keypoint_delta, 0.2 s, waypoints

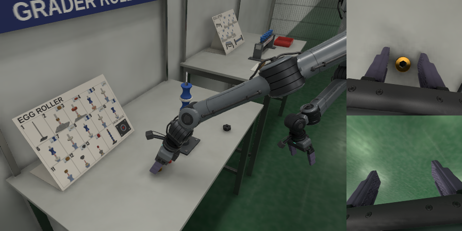R 624 810 881, 40 91 -7, -38 24 89, 94. L -64 688 702, -44 89 12, 27 0 96, 52. Base. Camera 1450, 0 55 84, 100 0 0

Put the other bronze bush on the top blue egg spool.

R500500500 L500500500490500462511500539
